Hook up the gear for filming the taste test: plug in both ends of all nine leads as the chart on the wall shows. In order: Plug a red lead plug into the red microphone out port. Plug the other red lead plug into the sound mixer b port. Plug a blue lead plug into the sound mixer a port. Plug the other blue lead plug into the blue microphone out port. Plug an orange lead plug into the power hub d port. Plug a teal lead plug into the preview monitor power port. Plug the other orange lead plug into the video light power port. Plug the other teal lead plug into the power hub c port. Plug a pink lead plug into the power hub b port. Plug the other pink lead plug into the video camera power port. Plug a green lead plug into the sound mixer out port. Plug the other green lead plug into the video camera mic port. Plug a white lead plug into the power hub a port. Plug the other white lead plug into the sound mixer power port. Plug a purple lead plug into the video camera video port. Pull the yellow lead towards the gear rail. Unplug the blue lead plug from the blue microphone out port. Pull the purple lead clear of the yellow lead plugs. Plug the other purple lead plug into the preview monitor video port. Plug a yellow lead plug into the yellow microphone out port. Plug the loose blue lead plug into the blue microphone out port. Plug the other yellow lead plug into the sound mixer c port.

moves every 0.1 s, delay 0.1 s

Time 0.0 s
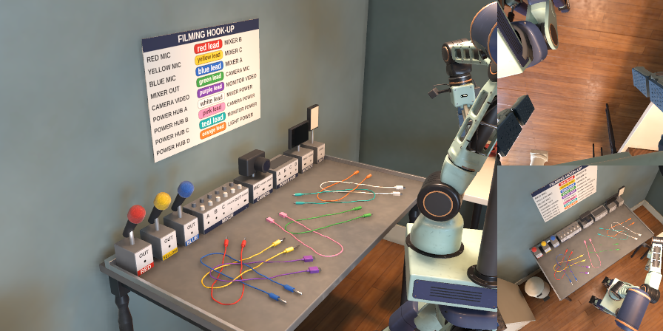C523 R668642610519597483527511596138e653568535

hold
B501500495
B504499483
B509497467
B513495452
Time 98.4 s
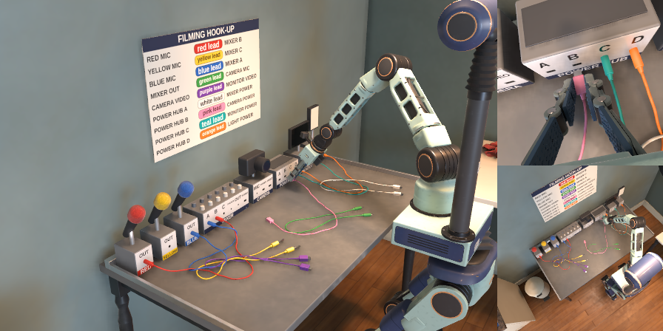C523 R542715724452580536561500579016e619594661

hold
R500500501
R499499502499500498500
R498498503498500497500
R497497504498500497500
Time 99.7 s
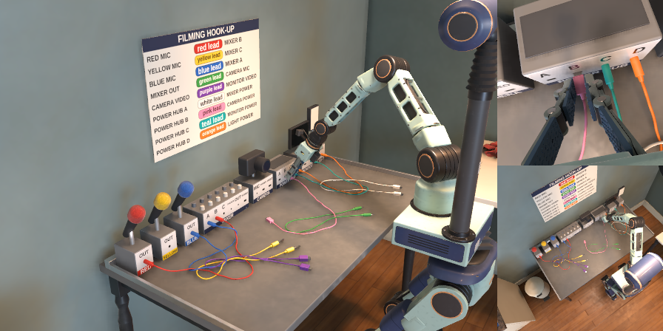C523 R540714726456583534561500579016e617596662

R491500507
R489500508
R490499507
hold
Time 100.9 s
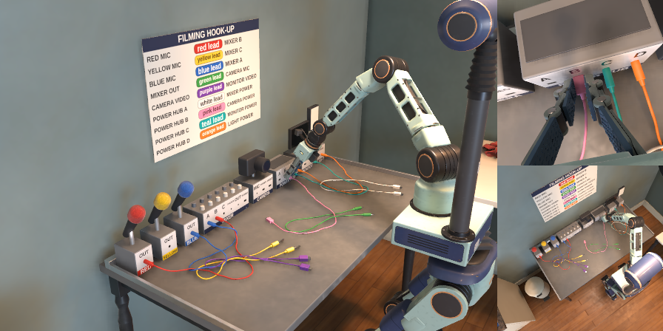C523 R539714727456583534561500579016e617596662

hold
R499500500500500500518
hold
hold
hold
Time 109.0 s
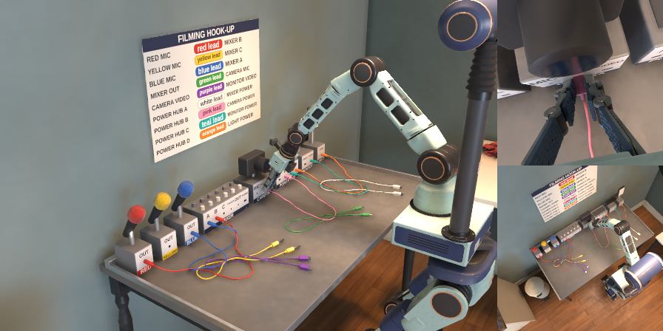C523 R515714696460587530561500579016e593591642

hold
hold
R501499500500500500516
hold
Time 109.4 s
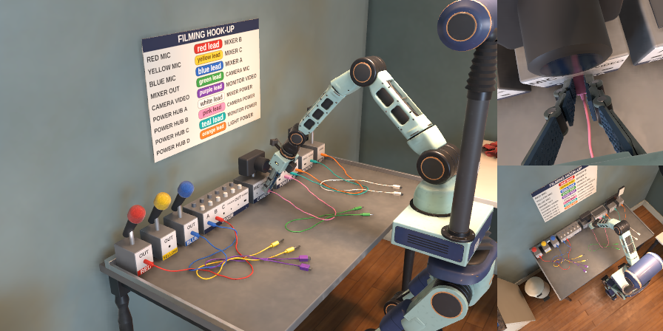C523 R515714696460586530561500579017e594591641

hold
hold
R500499499
R502494498500501500500
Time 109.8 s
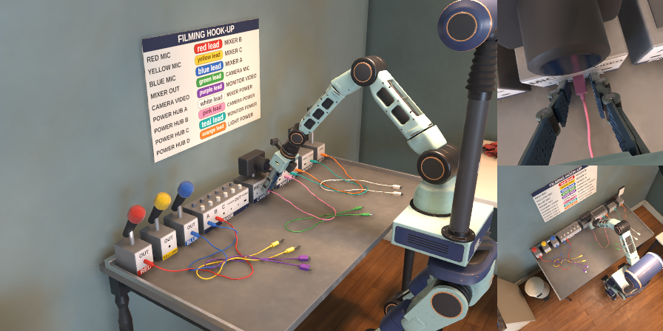C523 R515714696460586530561500579032e594591641

R507487495500503500500
R517482490500510500500
R526480486500517500500
R531485483500524500500
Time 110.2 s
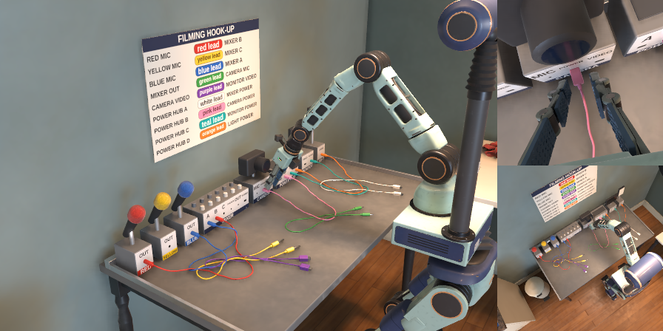C523 R522707692464586536571501570032e595584630

R535491483500528499500e487488443
R535495483501530499500e486494444
R536496483501532499500e486499447
R536498483501532500500e487503452
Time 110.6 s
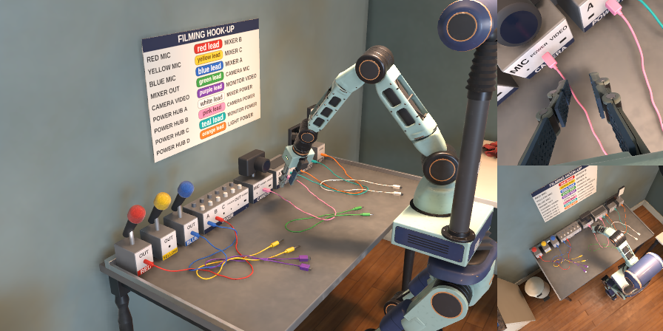C523 R537704684482587547594501534032e590580607

R537499483501532500500e490505459
R537500484500532499500e491506466
R536500483500532499500e492506473
R536500483500532499500
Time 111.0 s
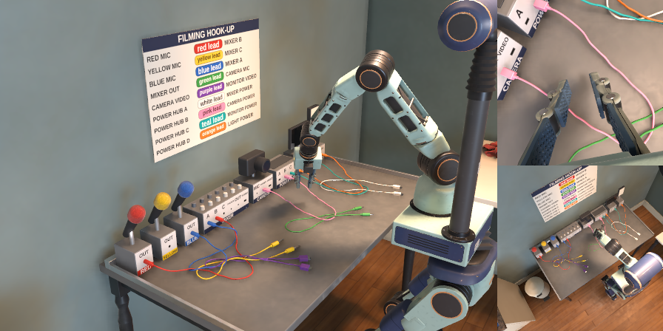C523 R552704677504587550599502488032e587582593

R536501484500532499500
R536501484500532499500
R536501484500531499500
R536501485500531500500
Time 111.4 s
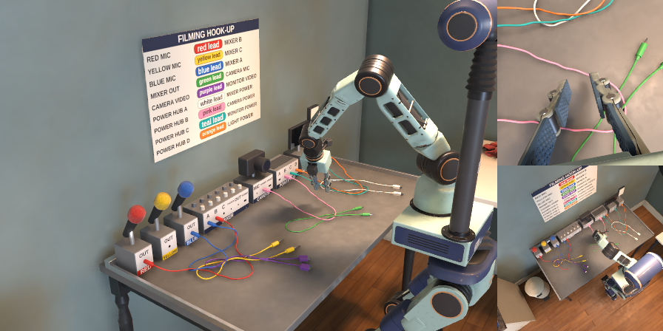C523 R568704670527587542583502444032e585584587

R536502485500531500500
R537503485499531499500
R537504485499531499500
R537506486499531500500
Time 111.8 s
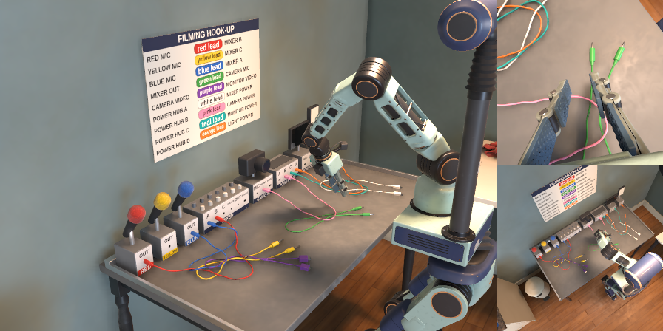C523 R584706663543587525548501412032e583585588

R536508487500530500500
R534511487500528500500
R529513489499525500500
R520513493499517500500
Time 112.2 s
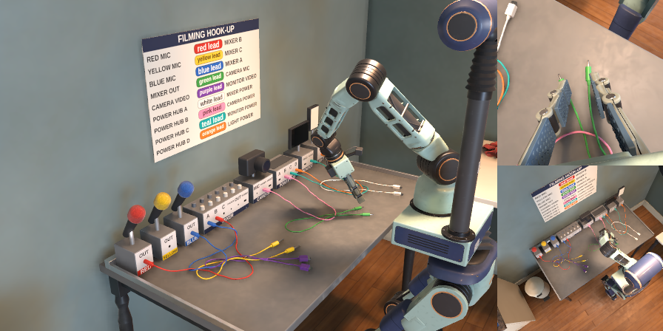C523 R598710658549587505508501400032e580588593

R511512496500509500500
R504507498
hold
hold
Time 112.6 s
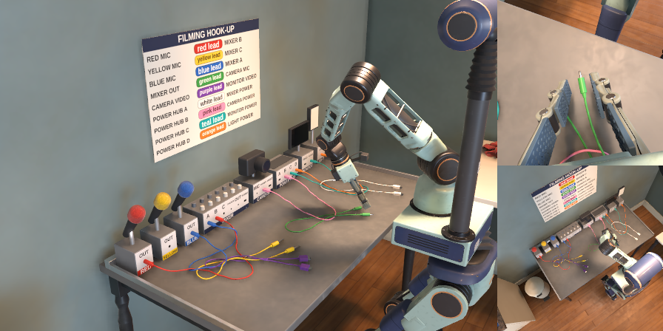C523 R601713656549587501500501400032e578589596

R499504501499501500500
R497509501499503500500
R498516502
R499521501500502500500
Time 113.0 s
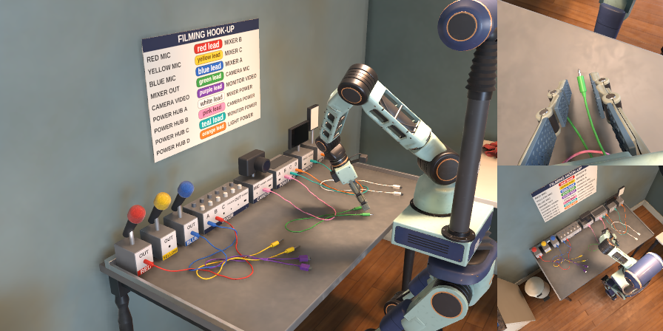C523 R600717657549587499497500400032e575592598

R500519500
R499512500500500500500
R499505500
R500502500
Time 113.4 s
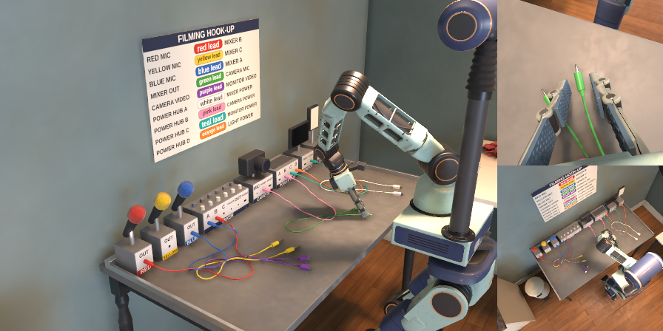C523 R600723657550587498497500400032e571597600

hold
R500500500
hold
hold
R500500500500500500468
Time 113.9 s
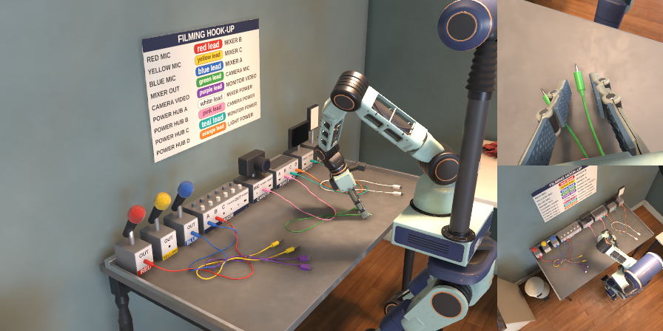C523 R600723657549587498497500400032e571597600

hold
hold
hold
hold
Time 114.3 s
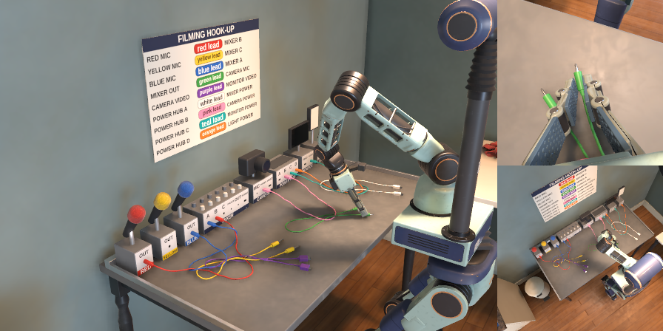C523 R600723657549587498497500400011e571597600

hold
R499496500
R498489500500499500500
R492480499500495500500
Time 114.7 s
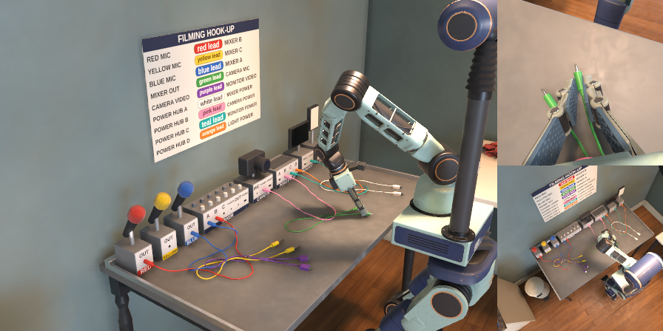C523 R600721657549587499497500400010e572595599

R483470499500488500500
R474468498500482499500
R466471498500477499500
R461477499500473499500
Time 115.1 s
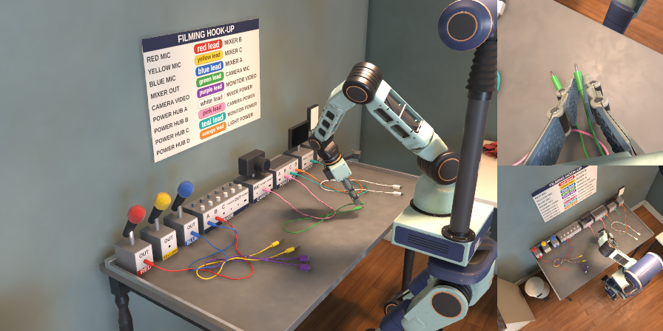C523 R589708656548587511522500402010e580587589

R460482498500471499500
R459487498500471500500
R458491498500471500500
R458495499500470500500
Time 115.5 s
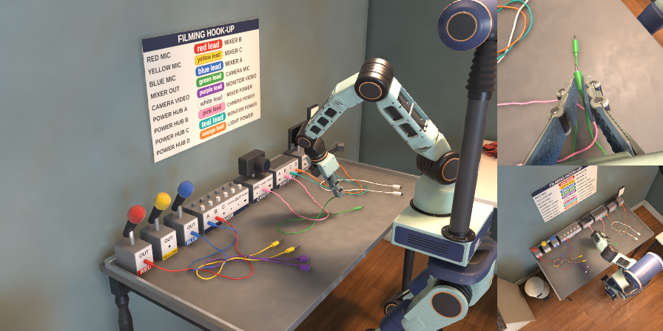C523 R572702656539587530561500421010e585584582

R459497499500470500500
R459498499500471501500
R458500499500470501500
R459501499500470501500
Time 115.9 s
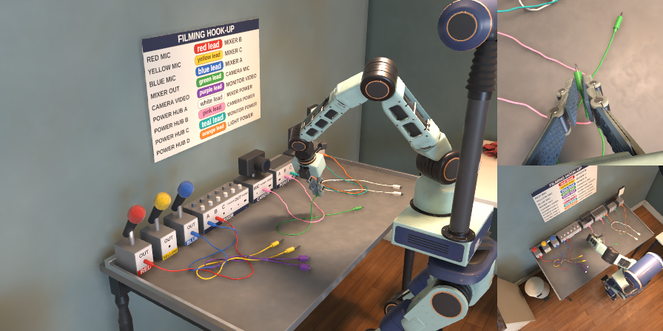C523 R554701656522587545589500455010e587583579

R460500499500471501500
R460500500500471501500
R460502501500470500500
R460503501500470500500
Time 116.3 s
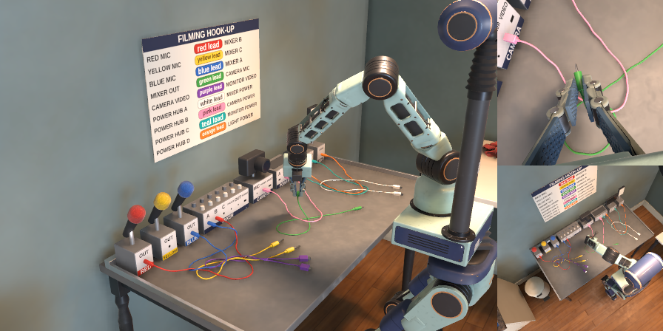C523 R536702656501587550600500498010e587583581

R459504500500471501500
R459505500500471501500
R460508501500470500500
R461512502499471501500
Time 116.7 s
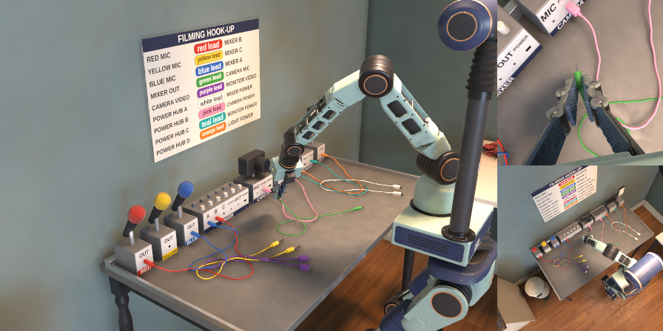C523 R518704656479586546591499542010e585583588

R461515503499471501500
R462518504499473501500
R464520505499477501500
R470519507499483501500
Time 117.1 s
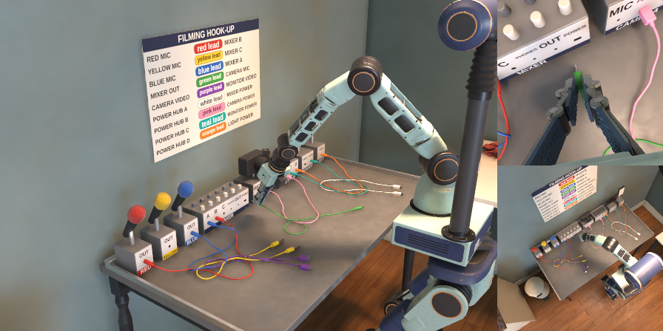C523 R501711658463586534568500574010e580587605

R480514507499491500500
R489508506500496500500
hold
R500501500
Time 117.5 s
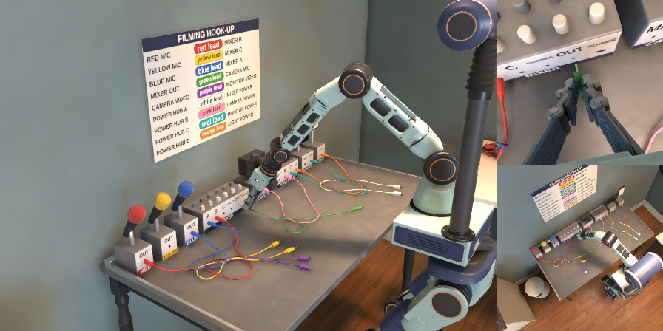C523 R495715660460586531561500579010e578591612

hold
hold
R499500501
R498499503
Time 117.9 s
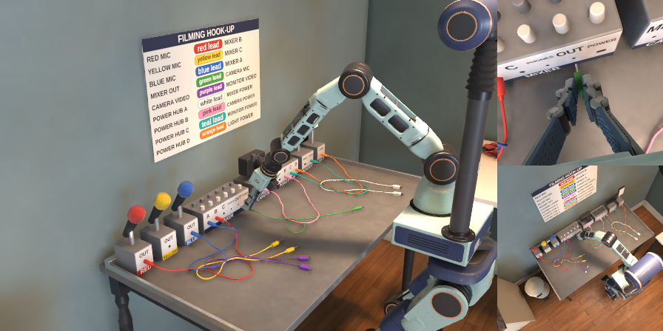C523 R495715660460586531561500579010e578591612

R496499504
R496499503
R496500503
R496500504
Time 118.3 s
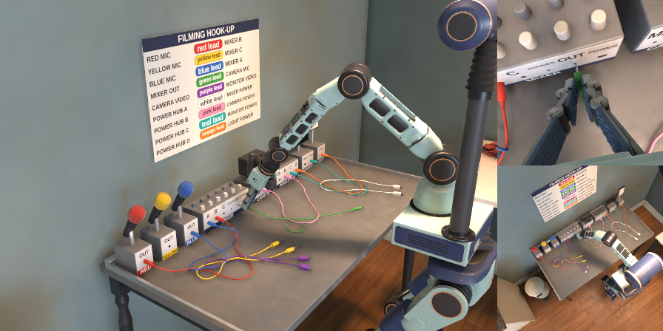C523 R494715661460587530561500579010e577592614

R494500505
R492500506
R491499507
R489498509
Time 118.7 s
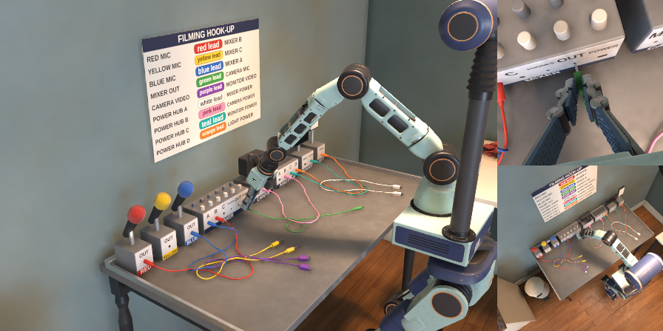C523 R494715661462588530561500579010e577593615

R487497510
R485496511502500504500
R485495511
R486496511
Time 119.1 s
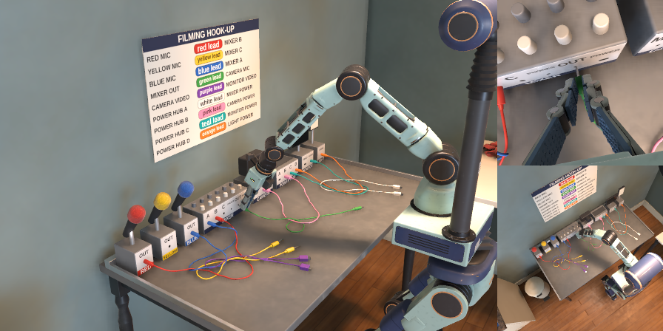C523 R490714664459586531561500579000e576594616

R495501504
R500500500500500500500
hold
hold
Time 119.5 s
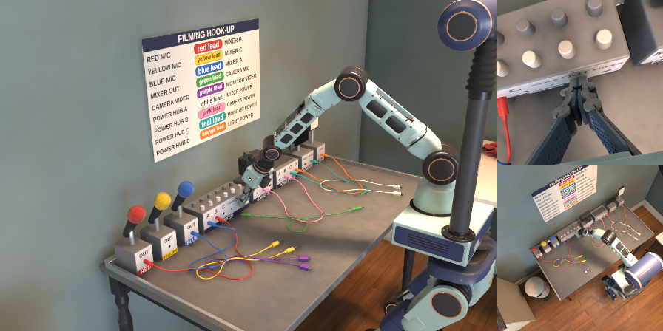C523 R489714665460586530561500579000e576595617

hold
hold
R500500500500500500532
hold
hold
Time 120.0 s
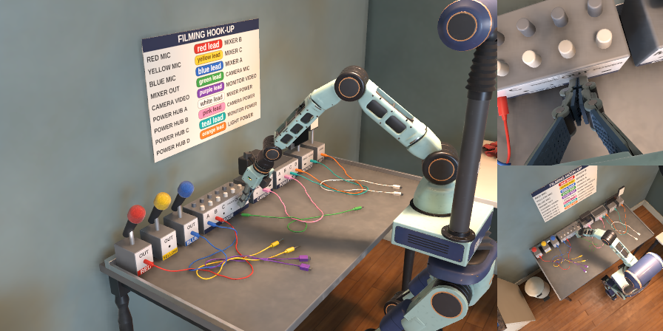C523 R489714664460586530561500579009e576595617

hold
hold
hold
R500499501
R501495500
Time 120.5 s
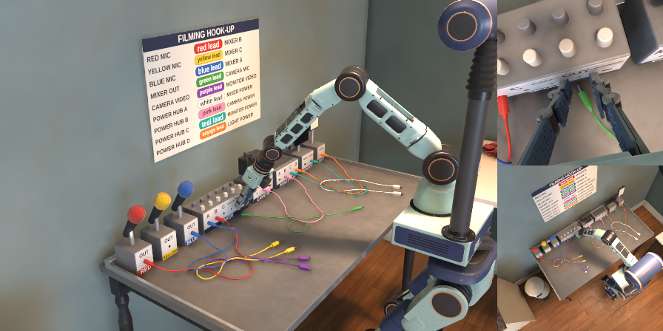C523 R489714664460587530561500579032e576595617

R502489499
R506480496500496500500
R510473493500491500500
R511485494500486500500
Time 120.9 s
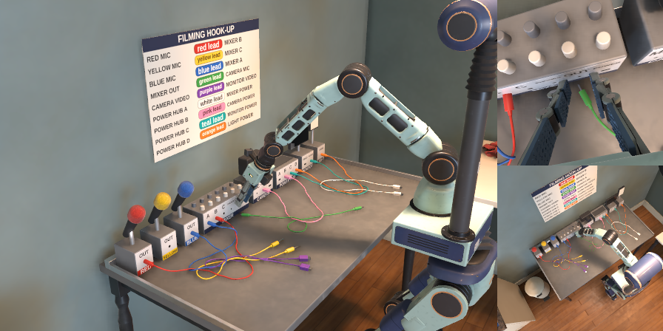C523 R491708663459586529558500582032e582589618

R509507495500482500500
R505520498500485500500
R502519499500492501500
R501512498
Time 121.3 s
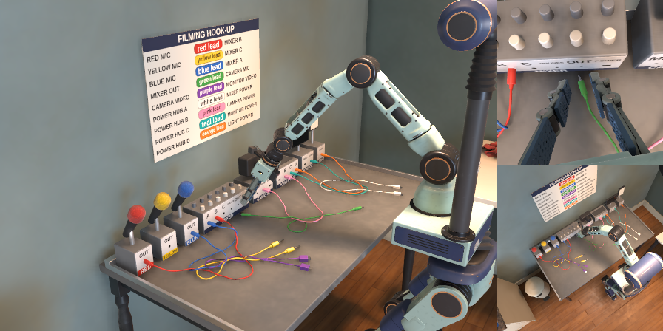C523 R494710662453586520539500592032e586589627

hold
hold
hold
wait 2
R499500501
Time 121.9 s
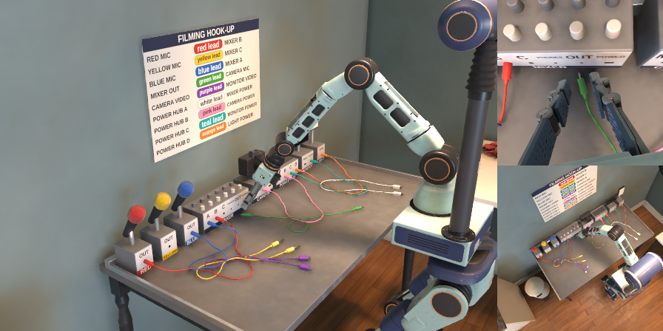C523 R495712661453586520538500592032e585590628

hold
hold
hold
R500504500500499500500
R500509500500498500500
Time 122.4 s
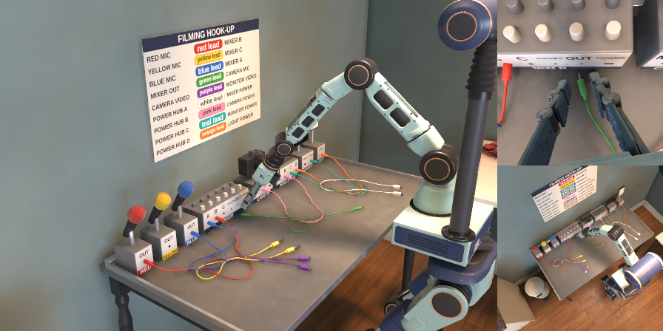C523 R494712661452586520538500592032e585590628

R500517500500498500500
R499521500500498500500
R500520500
R500513500
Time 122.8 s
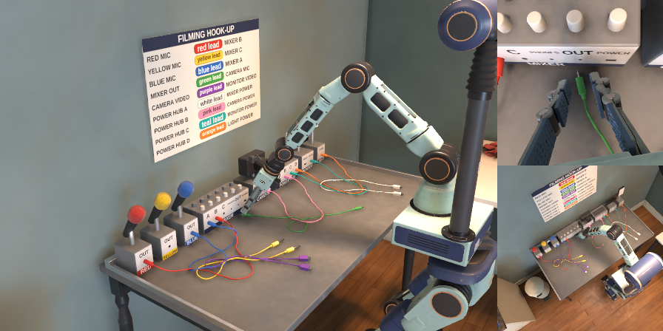C523 R494720662452586518535500594032e581595630

R501506499
R500502500
hold
hold
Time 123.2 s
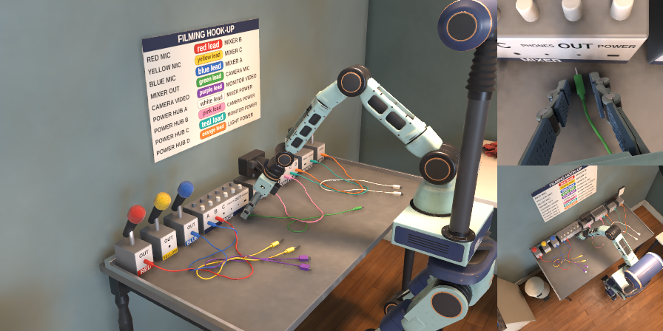C523 R494722661452586518535500594032e580596630

R500500500500500500468
hold
hold
hold
hold
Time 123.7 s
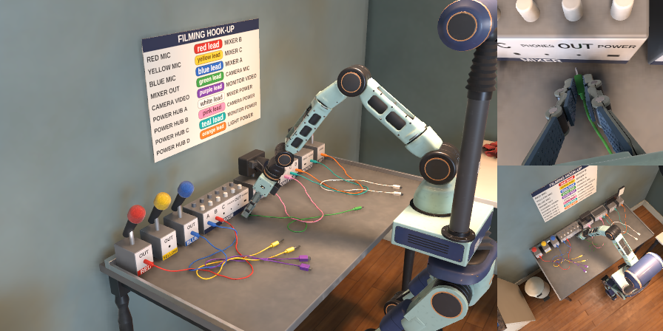C523 R494722661452586518535500594011e580596630

hold
R500498500
R500493500
R501486500500501500500
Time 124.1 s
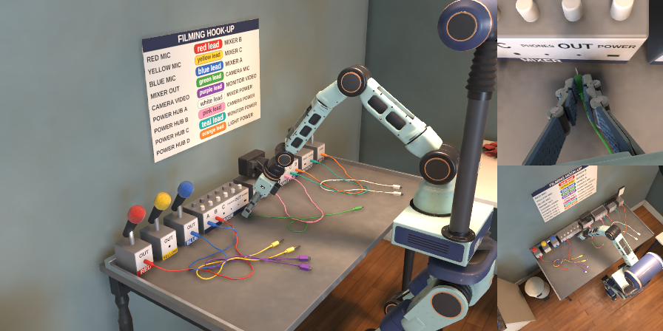C523 R494722661452586518535500594011e581595630

R503476498501506502500
R506473495502511504500
R506483493503514505500
R505497495504517505500
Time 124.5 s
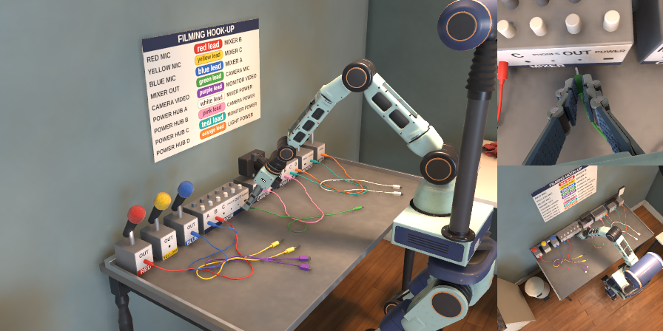C523 R496712660451583525545500589011e582588616

R501503498505516505500
R495503502504510504500
R493506506
R495505505
